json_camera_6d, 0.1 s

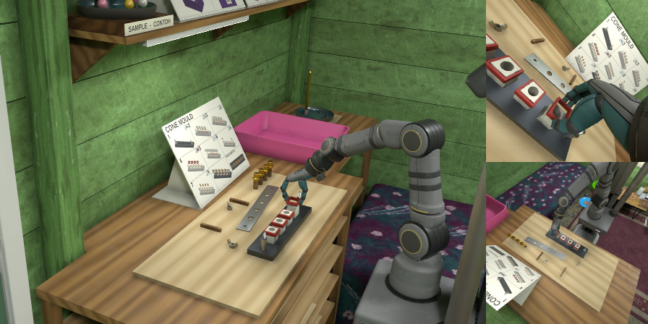R 161 118 1711, -5 92 39, -90 -21 37, 35, tips 13 15 104, 18 62 105, 4 62 105. Base. Camera 854, 5 -92 -39
{"arm": {"position": [0.161, 0.118, 1.711], "rotation": [-0.424, 0.335, -0.842, -0.905, -0.207, 0.373], "gripper": 0.035, "thumb": [0.013, 0.015, 0.104], "index": [0.018, 0.062, 0.105], "middle": [0.004, 0.062, 0.105]}, "base": [0.000, 0.000, 0.000]}

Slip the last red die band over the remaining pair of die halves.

{"arm": {"position": [0.162, 0.118, 1.711], "rotation": [-0.423, 0.327, -0.845, -0.904, -0.207, 0.373], "gripper": 0.020, "thumb": [0.014, 0.025, 0.103], "index": [0.018, 0.054, 0.104], "middle": [0.004, 0.058, 0.104]}, "base": [0.000, 0.000, 0.000]}
